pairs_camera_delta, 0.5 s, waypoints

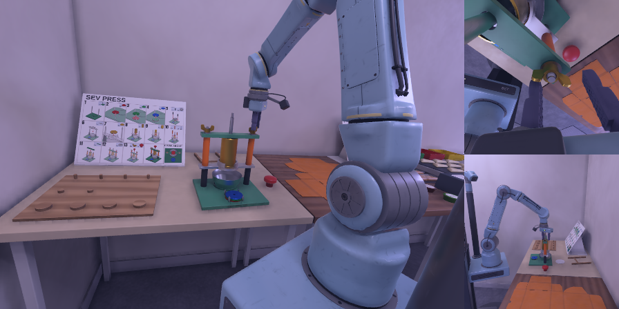R 74 -94 718, -10 95 30, 31 -26 92, 44. Base. Camera 351, 10 -95 -30

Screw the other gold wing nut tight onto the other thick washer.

position x=-4 y=+0 z=-1 rotation rx=-0.1 ry=+0.0 rz=-0.1 grip=-16 | base forward=+0 left=+0 turn_left=+0.0
